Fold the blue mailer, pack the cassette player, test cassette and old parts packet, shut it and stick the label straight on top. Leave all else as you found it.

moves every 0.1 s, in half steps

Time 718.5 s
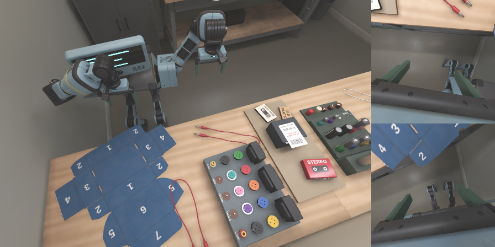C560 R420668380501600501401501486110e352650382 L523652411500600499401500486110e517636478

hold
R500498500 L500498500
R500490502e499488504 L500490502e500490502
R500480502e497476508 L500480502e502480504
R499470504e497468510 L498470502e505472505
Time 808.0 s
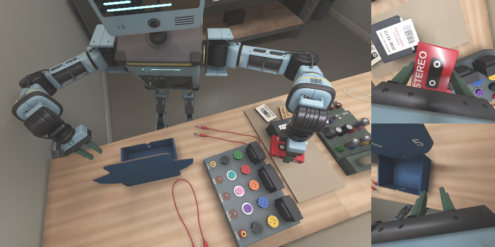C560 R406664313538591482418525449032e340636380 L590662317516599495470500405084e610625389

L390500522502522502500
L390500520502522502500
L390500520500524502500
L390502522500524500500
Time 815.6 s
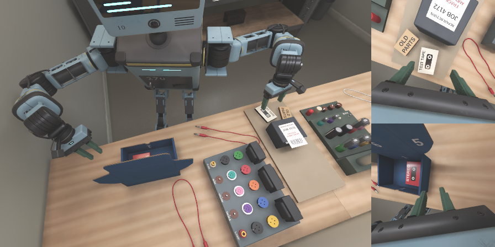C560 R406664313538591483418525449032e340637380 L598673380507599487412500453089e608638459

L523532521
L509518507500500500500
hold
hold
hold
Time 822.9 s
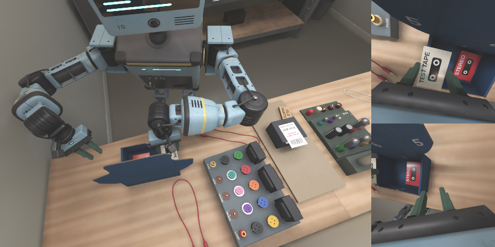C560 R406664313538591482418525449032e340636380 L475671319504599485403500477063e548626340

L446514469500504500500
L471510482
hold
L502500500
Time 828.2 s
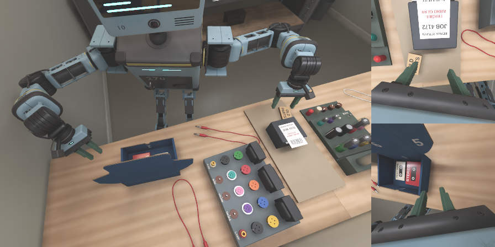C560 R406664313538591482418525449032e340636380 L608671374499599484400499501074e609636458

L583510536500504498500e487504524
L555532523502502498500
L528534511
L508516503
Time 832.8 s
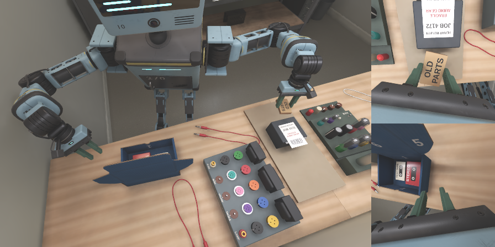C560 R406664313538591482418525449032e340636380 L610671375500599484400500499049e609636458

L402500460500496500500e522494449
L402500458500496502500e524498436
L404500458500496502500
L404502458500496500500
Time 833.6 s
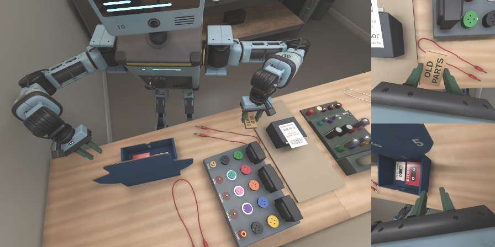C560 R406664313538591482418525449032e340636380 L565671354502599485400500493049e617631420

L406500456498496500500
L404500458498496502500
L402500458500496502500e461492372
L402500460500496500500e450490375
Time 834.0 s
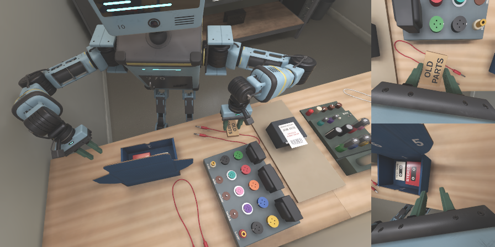C560 R406664313538591482418525449032e340636380 L543671345502599485401500490049e611631391

L403498464500496500500e441488385
L401500467500496502500
L401500465498496500500
L401500465498496500500
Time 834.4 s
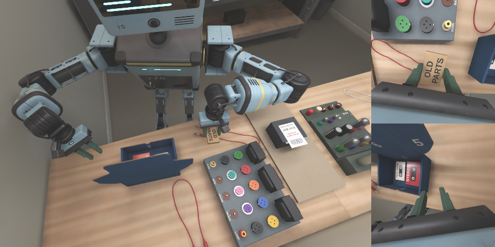C560 R406664313538591482418525449032e340636380 L524671338503599485401501487049e596629367

L400500463500496502500
L402500462500496502500e410492429
L404500460500496500500e407490437
L404500458498496500500e404492446
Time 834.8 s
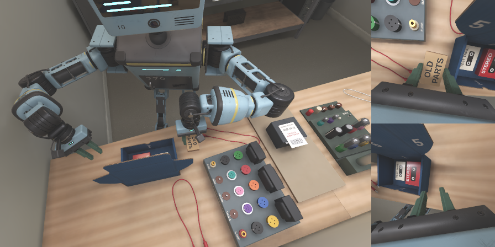C560 R406664313538591482418525449032e340636380 L502671330503599485401501483049e575628350

L404500456498496500500e403494454
L406500456e404496462
L404500456500498502500e407498470
L408502458498496502500e404498476
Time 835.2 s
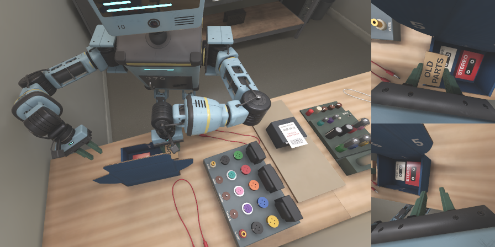C560 R406664313538591482418525449032e340636380 L478672319503599485402500480049e554627341

L423508466498496500500e419502484
L444514475e442504491
L472510486
L491502493
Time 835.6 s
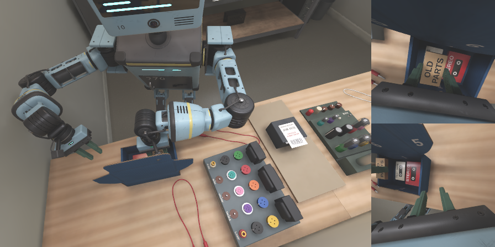C560 R406664313538591482418525449032e340636380 L468673314504599485402501479049e540627339

hold
hold
L502536500
L502572502500500502500
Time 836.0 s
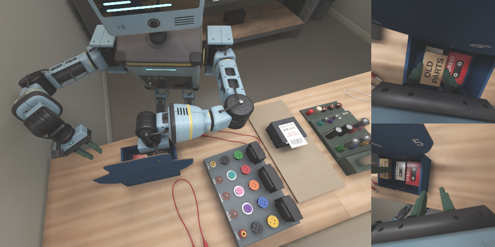C560 R406664313538591482418525449032e340636380 L468679314504599485402500479049e540629339

L502584502
L502576500
L500560500e502526502
L500540500
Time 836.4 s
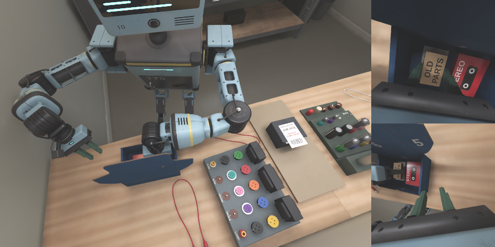C560 R406664313538591482418525449032e340636380 L468693314503599485402500479049e541638339

L500520500
hold
hold
R498490488494486501508 L500504502500500500511
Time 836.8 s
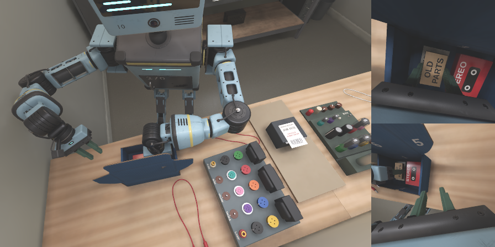C560 R406664312538591482418524448034e340636380 L468695314503599484402500479049e541639339

R497478478490470499500 L500496502
R499472474488466498500 L500458500
R499472474487466496500 L500414498
R499474476487466496500 L500394500
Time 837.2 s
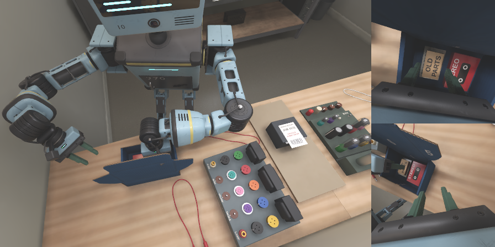C560 R406658307544588485435520426040e342635377 L468683314503599484402499479060e541634339

R499474476487466496500 L500394500e498438502
R499474476489468495500 L500394498
R501474476489468493500 L500396500
R501478474489466491500 L504404501500504498500
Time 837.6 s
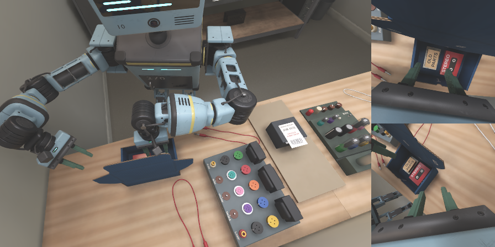C560 R406652301552585489457515411040e346635372 L468660314503599484402499479060e540622340

R503482473491466493500 L510414501498510498480e505446509
R506490471491468493500 L522442501498520500500e528458513
R510494468491468491500 L533470504496530501500
R510500468491466491500e538496467 L539488505496534501500
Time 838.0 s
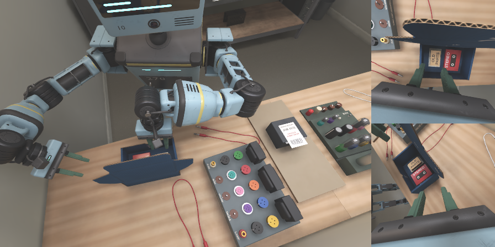C560 R407650295559581498482510402040e353635365 L474649315500598482400499497040e545614342

R510494466491466489500 L537488505494536501500
R510498468494468489500 L537494505494536501500
R510500468494468489500 L537496505496536502500
R510496466491468489500 L537494505496536502500
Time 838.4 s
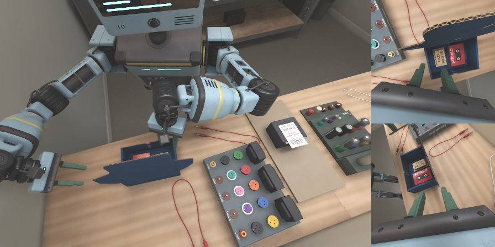C560 R409650288565576509508505400040e364632357 L482647316493597479403498525040e556615344

R508498471491472491500 L537494505496536502500
R506498483493484495500 L537494507496536502500
R501500494498496498500 L535494508496536502500
L533494508496536502500
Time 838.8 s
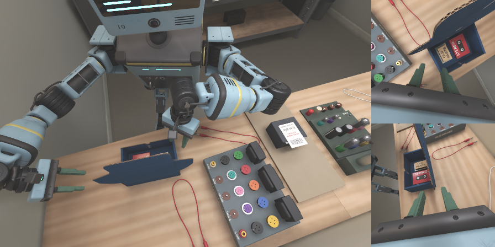C560 R410649285567573513518501402040e374629352 L489646318486597478412498548040e567618347

L535494508496536502500
L535494506497536504500
L533494502497536504500
L525496489497534504500
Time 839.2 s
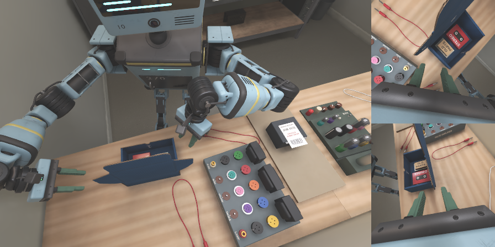C560 R410649285566574513518501402040e374629352 L497644318476595481431497573040e577622352

L515498478499534504500e515510508
L508500469499536504500e506506503
L505500463499536504500
L505500463499536504500
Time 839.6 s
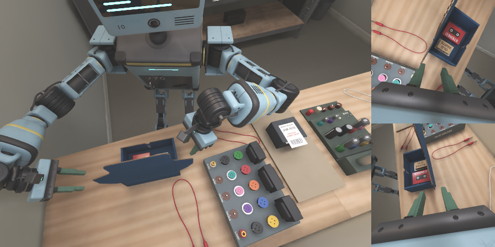C560 R410649285566574513518501402040e374629352 L499644311468594487454496588040e578624352

L505500463497536504500
L507500463497536504500
L506500467499534504500
L503500479500520502500
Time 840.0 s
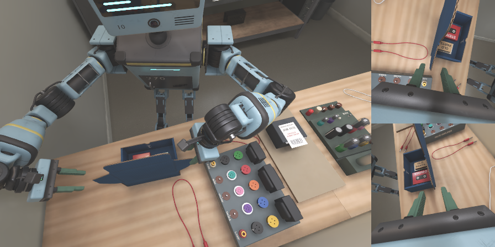C560 R410649285566574513518501402040e374629352 L501644304463593495478496597040e575626350

hold
R500500502
L500500502498500500500
hold
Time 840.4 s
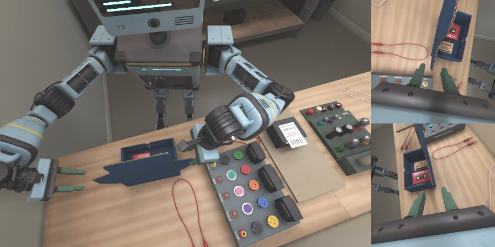C560 R410649285566574513518501402040e374629352 L501644304463593495479497598040e575626350

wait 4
R500498500
hold
hold
hold
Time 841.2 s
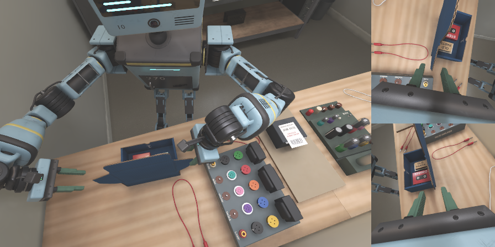C560 R410649285567574513518501402040e374629352 L501644304463593495479497598040e575627350

R514516500500494500500 L494520499500502500500
R528532500502490500500 L486540498
R534538502504492499500 L483548496500502500500
R533536504502494500500 L484544498
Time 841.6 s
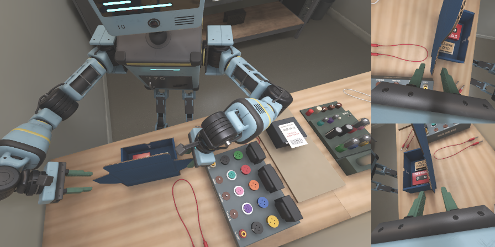C560 R415655285566573517523502403040e377631351 L498651303463593495480497598040e574630349

R533536508 L482544500
R532534510 L482542498
R517520506 L490526497
R504506501
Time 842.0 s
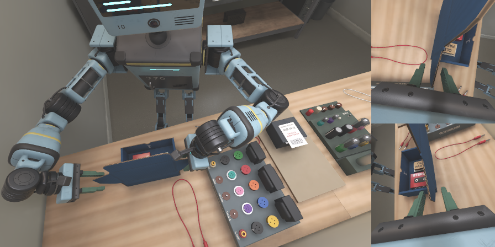C560 R421661286565573518524502403040e376637351 L495659303463593495480497598040e573634349

hold
R500500500502500498460 L500500502500500500460
hold
R500500500500500500500
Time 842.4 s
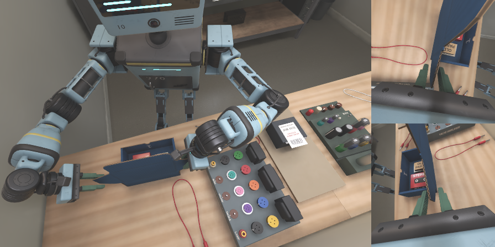C560 R421661286566573518524503403026e376637351 L495659303463593495480497598025e573634349

hold
hold
hold
R500500502500502500500 L500500502500498500500
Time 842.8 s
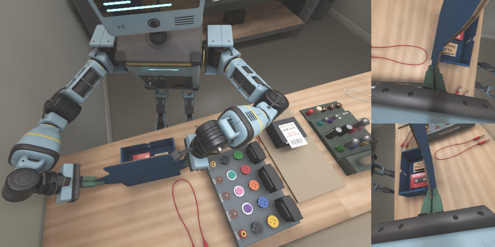C560 R421661286566573518524502403002e376637351 L495659303463593495480497598002e573634349

R501500506500516502500e462508517 L499500504500486500500e509492505
R500502512498530502500 L495500509500472500500
R500502518498534500500 L493500511500464500500
R502502518500536502500 L493500511500464500500
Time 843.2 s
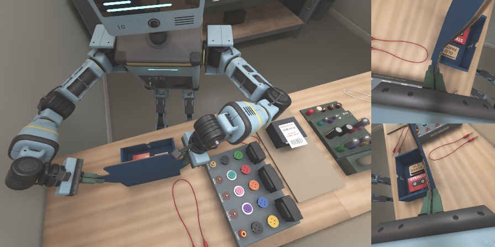C560 R420661289568573505505501400002e364641357 L495659304465593488463498593002e575633350

R502502518500536502500 L493500509500464500500
R504502518500536502500 L493500509500464500500
R506502517500536502500 L491500509500464500500
R506504515500536502500e462500533 L491500509500462500500
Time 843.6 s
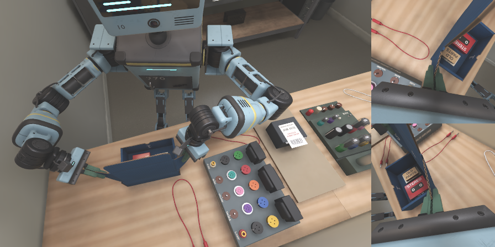C560 R421661292567573487480501402002e353644366 L494659306469593480442499581002e576632350

R508504515500534502500e466498533 L491500507500462500500
R508504515500534502500e471496528 L491500507500464500500
R508504513500536502500 L489500507500464500500
R510504513500536502500 L489500506500464500500e485486492
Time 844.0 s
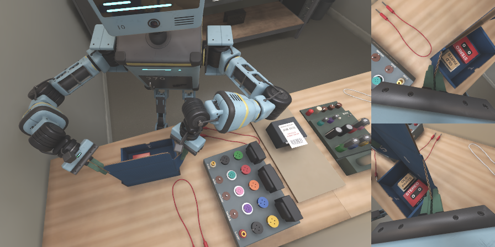C560 R422661295561573469454500411002e346643373 L492659308476593471421499562002e574630349

R510504513500536502500 L489500506500464500500
R510504513500536502500 L488500504500464500500
R509504511500534502500 L488500504500464500500
R511504509500534502500 L488498504500464500500
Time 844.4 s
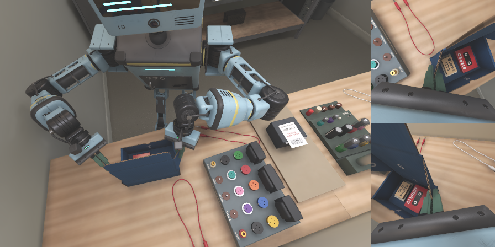C560 R424661298548573451428500430002e344642375 L489659310487593464406500535002e569628347

R511504509500536502500 L488498502500464500500
R513504506500536502500 L488498500500464500500
R513502504500536502500 L488498500500464500500
R513502504500536502500 L488498502500464500500e470488490
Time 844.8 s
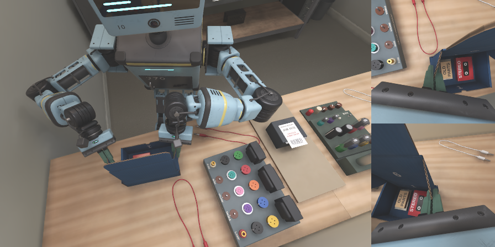C560 R427661300533572439412500453002e346642372 L487659310497592462400500508002e562626344

R513504504500536500500 L488500502500464500500e466484490
R513504504498536500500 L488500502498464500500e464486491
R511506505496534501500 L488500502496466501500e471480494
R509506505492532499500 L488502504492470499500e469470496
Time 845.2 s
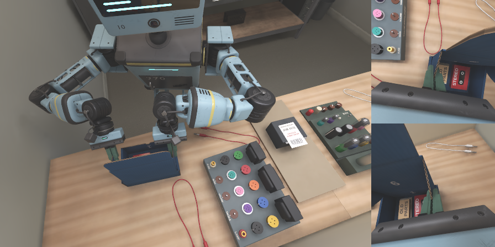C560 R430661302516571431402501478002e352642367 L484659311507592461402499481002e555622342

R505512509483522496500e511512493 L489506511481478496500e478464499
R500516514473512495500e491522511 L492512519471488496500e484464502
R494520517469504494500e481534525 L493514523467496494500e482472502
R494522517467502494500e480540529 L495516523467500492500e476474501
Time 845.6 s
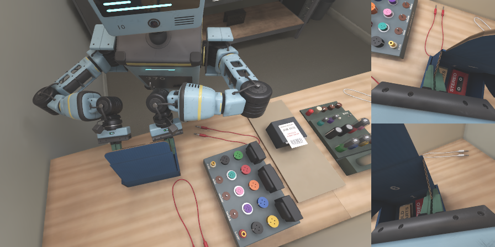C560 R430664305511556418401502488002e351647368 L483662314515582445405497470002e551615343

R494524517465502494500e482542531 L495518523467500492500e468470502
R494524515465500494500 L495520521467500492500e460466501
R494524515465500494500 L497520521467502492500e450470502
R494524513465498494500 L496520519468504490500e444470503
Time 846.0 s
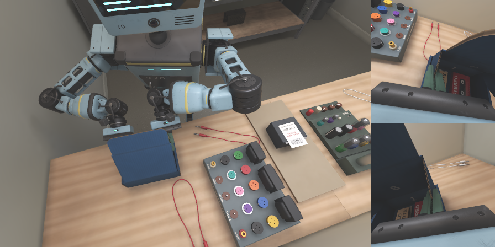C560 R429669309514531406401504487002e347657376 L482666319519563425404496472002e542608343

R493522509468492500500 L500520516472510487500e444470507
R491518505472488506500 L504516514478514487500e462480505
R492510503485492506500 L503508510489510491500
L501502504
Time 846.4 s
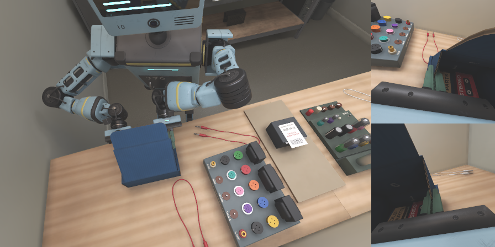C560 R428673311521513403402499479002e342661384 L482669321518548414402501480002e533604344

hold
hold
hold
hold
L500500502500502500514
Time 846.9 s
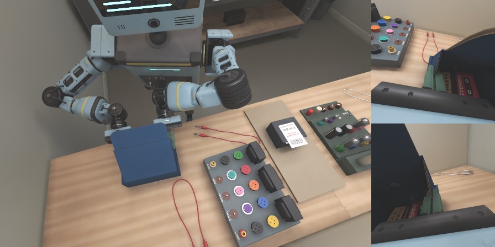C560 R428673311521513403402499479002e342661384 L482670321518548414402501480002e533604344

hold
hold
hold
L496488519e487480508
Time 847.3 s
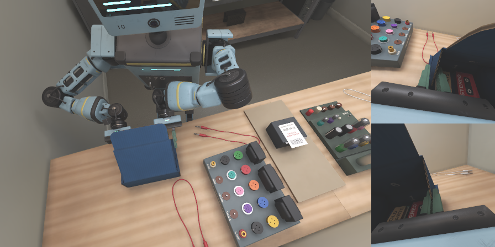C560 R428673311520513403402499479002e343661384 L482669322518548414402501480016e534604344

L491468554e463448523
L498456563504506498500e480434531
R500500502498500500500 L516460544509516495500e532448526
L535464520513522492500e578458524
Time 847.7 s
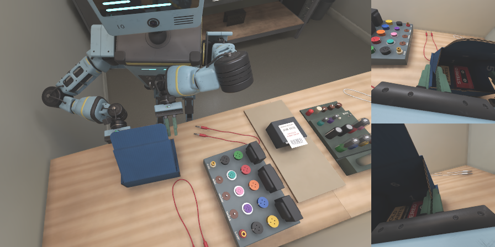C560 R427673311520513403402499479002e343661384 L483661333512551415401504489016e533593349

L545468504519526488500
L540466497521528487500e625486530
L529464490519530489500e628512526
L518460480517532490500e616526525
